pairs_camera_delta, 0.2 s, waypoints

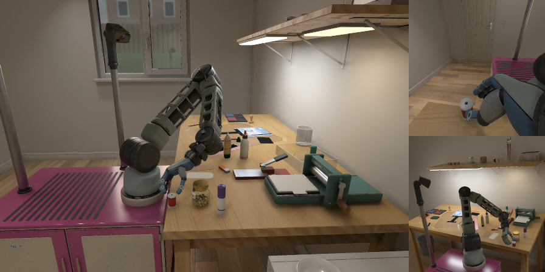R -104 180 820, -8 92 -39, -99 -4 12, 34, tips 13 20 104, 18 66 105, 3 68 105, -10 70 102, -23 72 92. Camera 469, 0 -95 -30

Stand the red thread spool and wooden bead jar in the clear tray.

position x=+1 y=+13 z=-7 rotation rx=+0.0 ry=-0.1 rz=-0.1 grip=+14 thumb thumb_x=+0 thumb_y=-11 thumb_z=+1 index index_x=+0 index_y=+5 index_z=+0 middle middle_x=+0 middle_y=+0 middle_z=+0 ring ring_x=+0 ring_y=+0 ring_z=+0
